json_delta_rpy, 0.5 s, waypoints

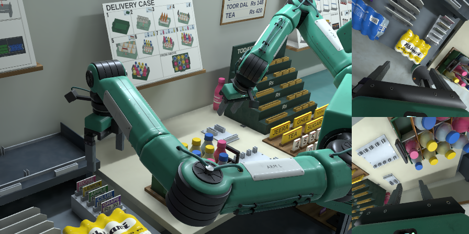R 487 -118 258, 39 -25 -88, 55 84 1, 46. L 601 421 308, 0 0 -100, 0 -100 0, 110. Base. Camera 30 1241 901, 39 -81 -43, -89 -46 7

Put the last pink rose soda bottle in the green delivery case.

{"right": {"position": {"x": 79.3, "y": -179.8, "z": 21.3}, "rotation": {"roll": -1.0, "pitch": -1.3, "yaw": -25.7}}, "left": {"position": {"x": 0.0, "y": -0.2, "z": 0.2}, "rotation": {"roll": 0.1, "pitch": 0.0, "yaw": 0.0}}}
